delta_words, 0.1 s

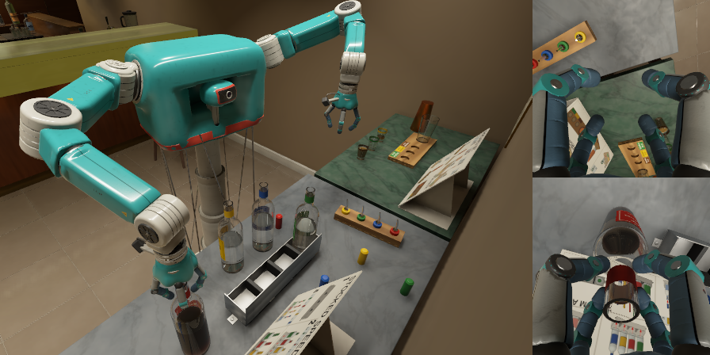R -170 575 366, 0 100 1, 94 -1 35, 34, tips 0 -23 122, 23 0 121, 0 24 121, -24 0 121. L 271 465 949, -1 100 1, -96 -1 27, 56, tips 0 34 123, 34 0 123, 0 -35 123, -35 0 123. Base. Camera 814, 1 59 81, 100 -2 0

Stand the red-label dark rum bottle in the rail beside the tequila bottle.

R down 1 open 8t500496501i504500502m500504502r496500502 L right 0 close 1t500500500i500500500m500501500r500500500
